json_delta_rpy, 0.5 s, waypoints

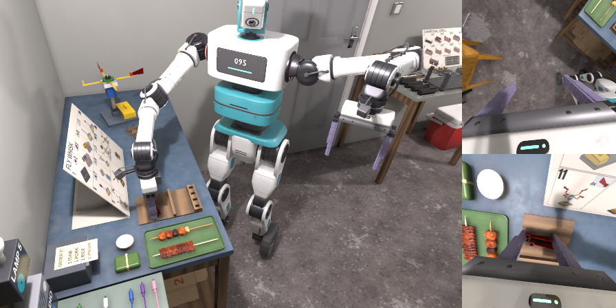R 593 -115 23, 0 0 -100, -69 -72 -1, 70. L 351 472 325, 0 0 -100, 0 -100 0, 128. Base. Camera 1170 453 871, -72 -33 -60, -45 89 5

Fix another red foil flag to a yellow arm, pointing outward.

{"right": {"position": {"x": -5.7, "y": -13.0, "z": 48.6}, "rotation": {"roll": -0.3, "pitch": 0.3, "yaw": 2.0}, "grip": 0.53}}
